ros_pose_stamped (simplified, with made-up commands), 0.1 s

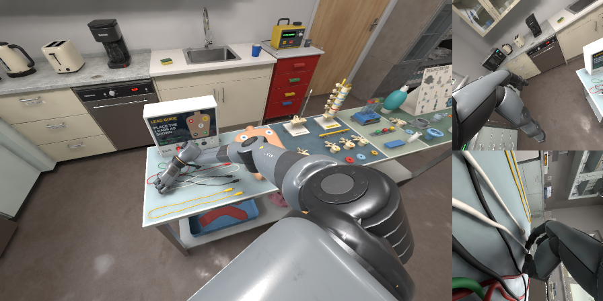R 598 -20 7, 41 59 -70, -70 69 18, 0, tips 15 34 107, 25 56 110, 6 44 67, -13 40 59. L 521 295 598, 0 0 -100, -100 0 0, 96, tips 17 13 122, 29 -106 123, 6 -107 125, -18 -107 121. Base. Head -36 47. Camera 114 -46 661, 55 -40 -74, -59 -81 0
right_pose: {position: {x: 0.5982, y: -0.0201, z: 0.0072}, orientation: {x: -0.322, y: 0.864, z: 0.221, w: 0.318}}
right_gripper: {position: 0.0000}
right_thumb: {thumb_x: 0.0154, thumb_y: 0.0340, thumb_z: 0.1073}
right_index: {index_x: 0.0248, index_y: 0.0564, index_z: 0.1095}
right_middle: {middle_x: 0.0056, middle_y: 0.0442, middle_z: 0.0670}
right_ring: {ring_x: -0.0133, ring_y: 0.0405, ring_z: 0.0591}
left_pose: {position: {x: 0.5208, y: 0.2945, z: 0.5982}, orientation: {x: 0.707, y: -0.707, z: 0.000, w: 0.000}}
left_gripper: {position: 0.0960}
left_thumb: {thumb_x: 0.0169, thumb_y: 0.0127, thumb_z: 0.1219}
left_index: {index_x: 0.0291, index_y: -0.1060, index_z: 0.1235}
left_middle: {middle_x: 0.0056, middle_y: -0.1069, middle_z: 0.1246}
left_ring: {ring_x: -0.0180, ring_y: -0.1070, ring_z: 0.1210}
base: {forward: 0.0000, left: 0.0000, turn_left: 0.000}
head: {pan: -0.625, tilt: 0.828}

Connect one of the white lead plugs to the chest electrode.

right_pose: {position: {x: 0.5980, y: -0.0231, z: 0.0163}, orientation: {x: -0.296, y: 0.868, z: 0.222, w: 0.331}}
right_thumb: {thumb_x: 0.0204, thumb_y: 0.0510, thumb_z: 0.0993}
right_index: {index_x: 0.0238, index_y: 0.0394, index_z: 0.0985}
right_middle: {middle_x: 0.0056, middle_y: 0.0442, middle_z: 0.0640}
right_ring: {ring_x: -0.0133, ring_y: 0.0415, ring_z: 0.0579}
left_pose: {position: {x: 0.5211, y: 0.2944, z: 0.5982}, orientation: {x: 0.707, y: -0.707, z: 0.000, w: 0.000}}
